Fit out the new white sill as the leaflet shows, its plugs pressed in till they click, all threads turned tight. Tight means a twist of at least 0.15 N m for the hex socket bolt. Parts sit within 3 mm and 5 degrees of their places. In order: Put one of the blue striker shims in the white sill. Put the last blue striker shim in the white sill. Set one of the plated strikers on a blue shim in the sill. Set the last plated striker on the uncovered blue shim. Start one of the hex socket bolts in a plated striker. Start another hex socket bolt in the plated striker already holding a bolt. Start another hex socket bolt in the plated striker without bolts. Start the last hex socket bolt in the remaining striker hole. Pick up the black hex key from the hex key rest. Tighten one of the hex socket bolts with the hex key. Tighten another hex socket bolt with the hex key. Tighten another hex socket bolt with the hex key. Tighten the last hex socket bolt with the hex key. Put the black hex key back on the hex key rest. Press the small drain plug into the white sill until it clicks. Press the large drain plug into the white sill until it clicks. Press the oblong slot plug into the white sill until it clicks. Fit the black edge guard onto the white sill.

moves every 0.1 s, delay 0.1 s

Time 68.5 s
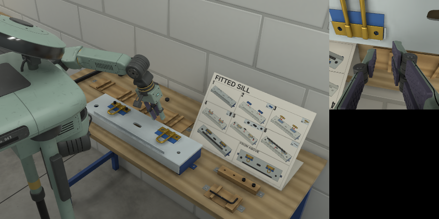C536 R496713533531594512421519559025e392666560

R547499463493476491500e567504514
R546500463491476493500e569501507
R546500463491477495500e571501501
R546500463490477497500e572501495
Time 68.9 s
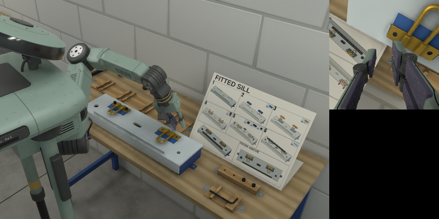C536 R513713519537592514410531531025e418666565

R545501462489477499500e572506490
R544501463489476501500e572507483
R544501463489476503500e567504477
R543502464490476505500
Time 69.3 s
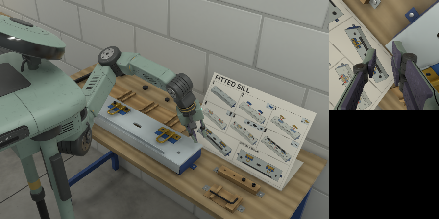C536 R534713502532594512406533490025e449667560

R543502464490477507500
R543501464490477508500
R543501464490476509500
R541502466492476509500
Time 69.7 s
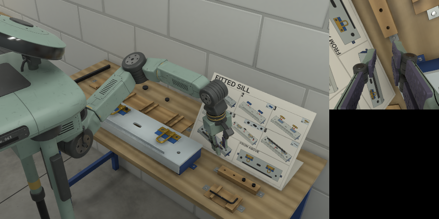C536 R552714486517598507413519455025e474666546

R541503466493477509500
R536510470495480508500
R529518477496484507500
R517528487498490504500
